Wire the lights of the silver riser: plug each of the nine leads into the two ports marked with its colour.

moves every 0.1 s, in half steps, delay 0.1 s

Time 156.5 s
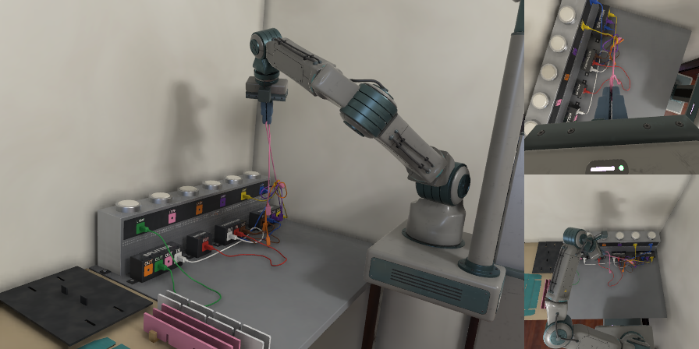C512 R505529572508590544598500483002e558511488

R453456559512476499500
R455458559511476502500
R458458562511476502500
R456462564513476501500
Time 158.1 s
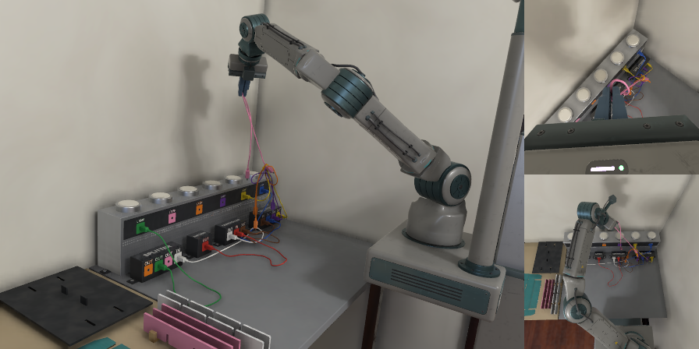C512 R485514602488580559598500520002e551504513

hold
hold
hold
hold
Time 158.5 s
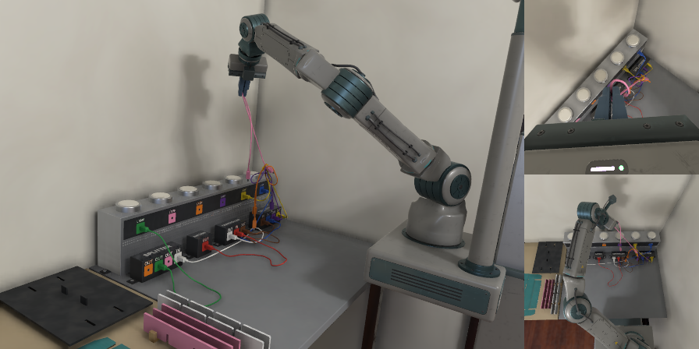C512 R485514602488580559598500520002e551504513

hold
hold
hold
hold
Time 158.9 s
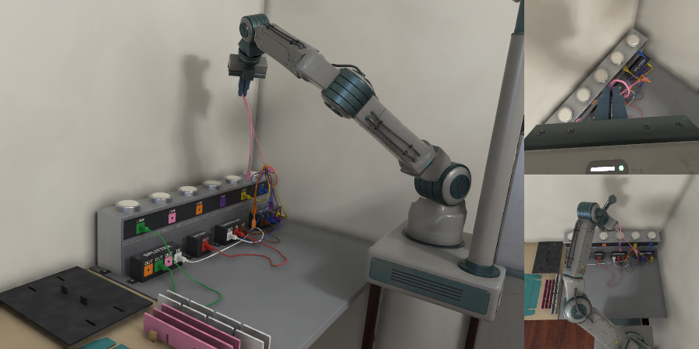C512 R485514602488580559598500520002e551504513

R511494505
R523490513500498500500
R543482529498494501500
R560478539498494501500e522470500
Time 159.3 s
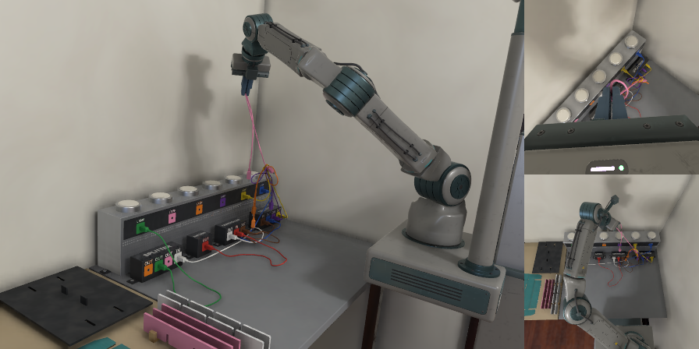C512 R488513604487580558598500522002e551503513

R574476549497494499500e526466502
R578476551497492499500e527462508
R582476553496492498500
R583478555496494498500
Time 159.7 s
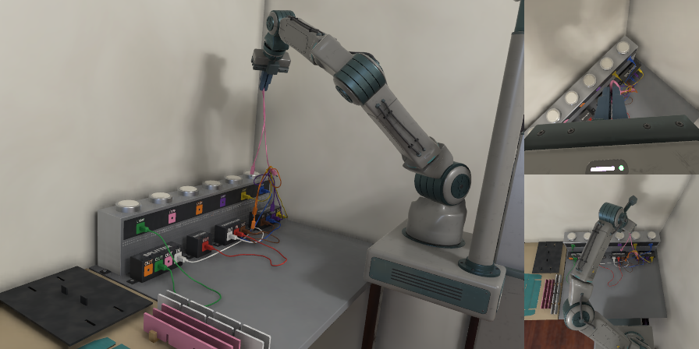C512 R504508614484582556596500527002e557495514

R581480556497494499500
R579484555497494499500
R582488553497494499500e530468526
R582492550497494499500e530472526
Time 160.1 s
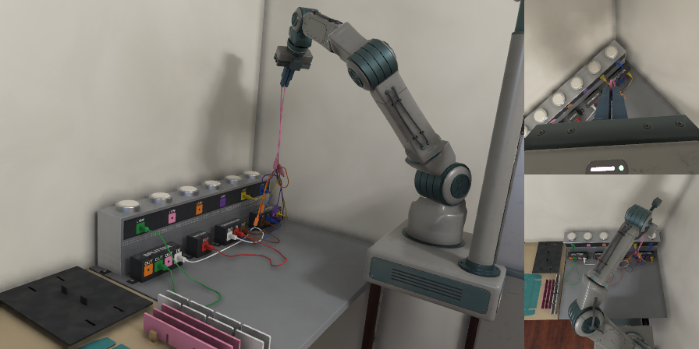C512 R521504625482583552595500532002e564486519

R585500537497494499500
R590508519496492498500
R592516500496492498500
R595522491498492497500
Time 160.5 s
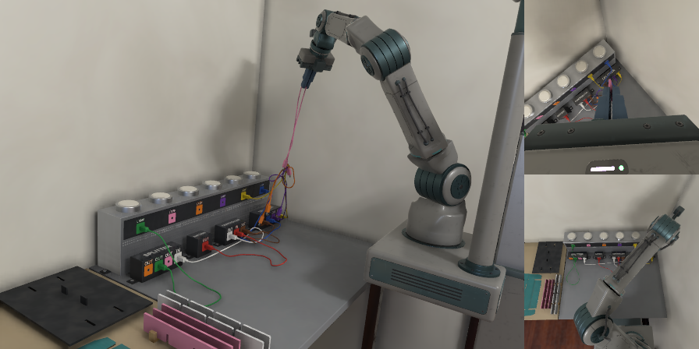C512 R539505632480585549593501537002e572480522

R593528488498494497500e541480472
R592532486496494498500e535484476
R591536489496494498500e535486481
R591540489496492498500e534486486
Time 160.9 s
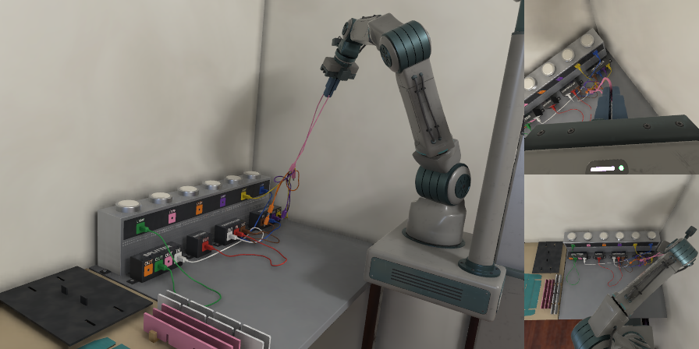C512 R559511629478586546591500542002e582475516

R585540491496492498500e530488491
R576538492496494498500e525490495
R556530494498496497500e518492498
R535518495e512494499
